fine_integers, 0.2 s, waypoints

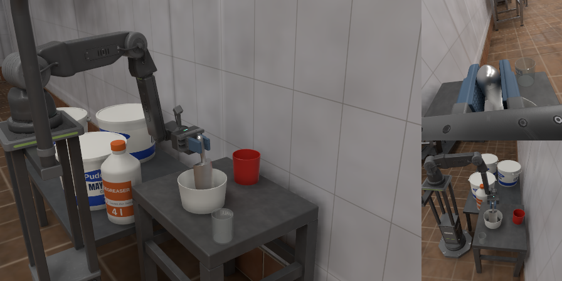R 447 -93 379, 7 -100 0, -100 -7 -3, 22. Camera -198 -1107 872, 52 77 -37, 83 -56 -3
44668,-9274,37851,12403,-11993,12832,2181

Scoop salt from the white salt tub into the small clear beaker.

44416,-8118,37463,12621,-12109,12655,123
